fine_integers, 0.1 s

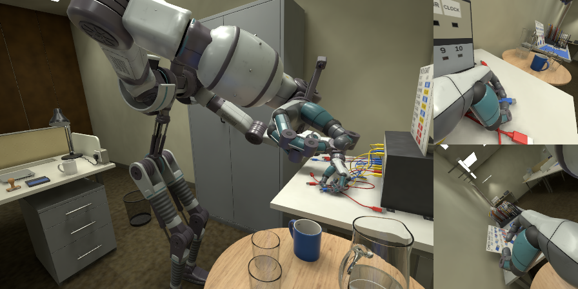R 736 -596 1157, 66 -67 -34, -71 -70 0, 7, tips 24 39 133, 26 78 135, 9 54 93. L 770 62 784, -51 -43 -74, -64 76 1, 0, tips 24 -43 133, 27 -73 135, 9 -55 80. Base. Camera 703 -926 1251, -41 88 -24, 91 40 -7
73649,-59632,115703,20940,-8734,14632,687,2397,3868,13323,2617,7790,13538,885,5401,9303,77027,6195,78379,8364,-22848,3141,43,2430,-4317,13299,2682,-7267,13526,873,-5533,7961,0,0,0

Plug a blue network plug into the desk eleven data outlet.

73625,-59623,115723,20938,-8734,14633,702,2409,3880,13322,2606,7775,13538,884,5411,9239,77322,7147,81228,9505,-22511,3628,0,2719,-6174,12361,3086,-5456,12437,874,-5535,7949,6,-1,-1
